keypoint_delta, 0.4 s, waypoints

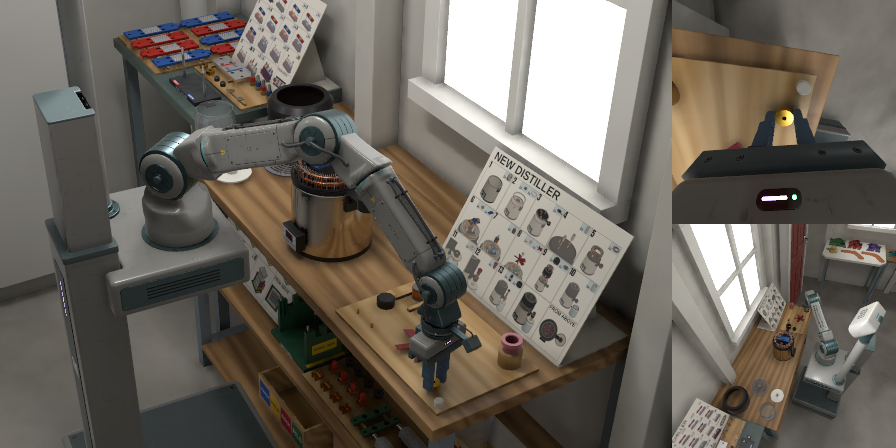R 194 1333 1501, -1 100 -1, -73 -1 -68, 27. Base. Camera 1363, 0 55 84, 100 0 0

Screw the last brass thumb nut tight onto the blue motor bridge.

R498479505489501490510501510 B500500500
